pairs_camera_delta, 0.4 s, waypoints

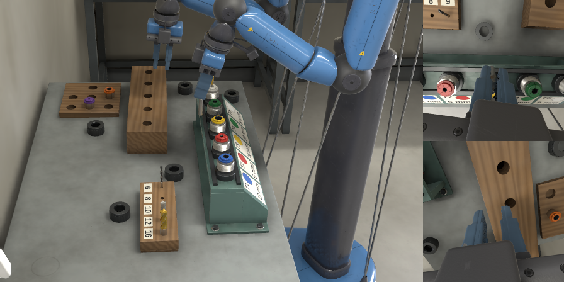R -140 -216 1701, -13 85 51, -99 -10 -9, 22. L -26 -120 1484, -30 79 53, 6 -54 84, 9. Base. Camera 947, 4 -84 -54

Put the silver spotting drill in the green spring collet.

R: position x=+0 y=+0 z=+0 | L: position x=+29 y=-53 z=+50 rotation rx=-0.5 ry=+13.8 rz=+8.7 grip=-9 | base forward=+0 left=+0 turn_left=+0.0
